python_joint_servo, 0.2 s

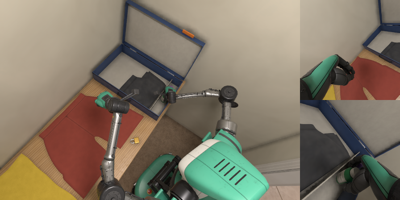R joints 110 65 -117 113 52 -85 111, 503 -346 80, 1 -1 -100, 55 -84 1, 54, tips 14 12 125, 23 80 125, 6 81 126, -10 41 62, -22 40 56. L joints 124 28 -84 76 82 -86 45, 597 84 415, 1 -1 -100, -100 7 -1, 0, tips 15 -42 124, 23 -51 125, 6 -50 125, -10 -41 60, -21 -41 54. Torso joints 235. Base. Camera 274 291 1265, 21 -40 -89, -71 -69 14
right.servo_j([1.914, 1.137, -2.040, 1.972, 0.904, -1.478, 1.939])
right.gripper.move(0.054)
right.move_thumb(0.014, 0.012, 0.125)
right.move_index(0.023, 0.080, 0.125)
right.move_middle(0.006, 0.081, 0.126)
right.move_ring(-0.010, 0.041, 0.062)
right.move_little(-0.022, 0.040, 0.056)
left.servo_j([2.159, 0.487, -1.460, 1.332, 1.424, -1.509, 0.786])
left.gripper.move(0.000)
left.move_thumb(0.015, -0.042, 0.124)
left.move_index(0.023, -0.051, 0.125)
left.move_middle(0.006, -0.050, 0.125)
left.move_ring(-0.010, -0.041, 0.060)
left.move_little(-0.021, -0.041, 0.054)
torso.move(0.235)
base.move(0.000, 0.000, 0.000)

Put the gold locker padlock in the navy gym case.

right.gripper.move(0.053)
right.move_thumb(0.015, 0.013, 0.125)
right.move_index(0.023, 0.081, 0.125)
right.move_ring(-0.010, 0.041, 0.064)
right.move_little(-0.022, 0.040, 0.058)
left.gripper.move(0.001)
left.move_thumb(0.015, -0.046, 0.123)
left.move_index(0.023, -0.050, 0.125)
left.move_middle(0.006, -0.048, 0.125)
left.move_little(-0.021, -0.040, 0.055)
